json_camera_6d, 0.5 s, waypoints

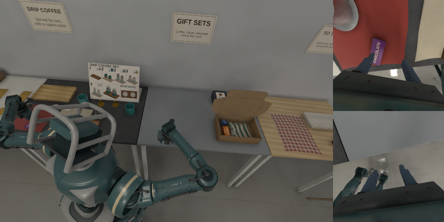R 2 192 1052, -5 49 87, 100 8 1, 59. L -958 70 1199, -5 66 75, 91 33 -23, 75. Base. Camera 1058, 5 -66 -75
{"right": {"position": [0.002, 0.192, 1.052], "rotation": [0.067, -0.869, 0.491, 0.997, 0.081, 0.007], "gripper": 0.059}, "left": {"position": [-0.958, 0.070, 1.199], "rotation": [0.402, -0.675, 0.619, 0.914, 0.330, -0.235], "gripper": 0.075}, "base": [0.000, 0.000, 0.000]}

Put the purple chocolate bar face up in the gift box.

{"right": {"position": [0.002, 0.192, 1.052], "rotation": [0.066, -0.869, 0.491, 0.997, 0.080, 0.007], "gripper": 0.059}, "left": {"position": [-0.982, 0.067, 1.210], "rotation": [0.439, -0.661, 0.609, 0.897, 0.360, -0.256], "gripper": 0.075}, "base": [0.000, 0.000, 0.000]}
